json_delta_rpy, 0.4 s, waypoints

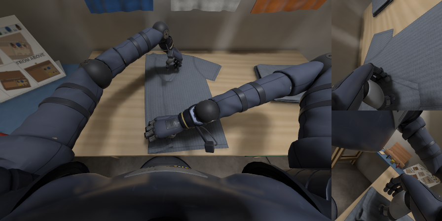R 240 35 849, -4 38 -92, -23 90 38, 34, tips 15 22 124, 21 71 125, 4 71 125, -12 71 122, -28 74 110. L 662 -37 844, 7 22 -97, -33 93 18, 35, tips 15 -22 124, 21 -71 126, 4 -72 125, -12 -72 122, -27 -74 109. Base. Head 0 60. Camera 117 0 1291, 50 0 -87, 0 -100 0

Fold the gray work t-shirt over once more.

{"right": {"position": {"x": 6.7, "y": -4.0, "z": 5.6}, "rotation": {"roll": -1.0, "pitch": 0.0, "yaw": -1.0}, "grip": 0.32, "thumb": {"thumb_x": 0.0, "thumb_y": 2.8, "thumb_z": -0.3}, "index": {"index_x": 0.0, "index_y": -3.0, "index_z": 0.0}, "middle": {"middle_x": 0.0, "middle_y": -3.0, "middle_z": 0.0}, "ring": {"ring_x": 0.0, "ring_y": -3.0, "ring_z": 0.0}, "little": {"little_x": 0.0, "little_y": -3.0, "little_z": 0.0}}, "left": {"position": {"x": -1.7, "y": 1.9, "z": 3.8}, "thumb": {"thumb_x": -0.1, "thumb_y": -0.3, "thumb_z": -0.6}, "index": {"index_x": 0.0, "index_y": 0.1, "index_z": -0.8}, "middle": {"middle_x": 0.0, "middle_y": -0.7, "middle_z": -0.1}, "ring": {"ring_x": -0.8, "ring_y": -0.3, "ring_z": 0.4}, "little": {"little_x": 0.1, "little_y": 0.0, "little_z": 0.0}}}
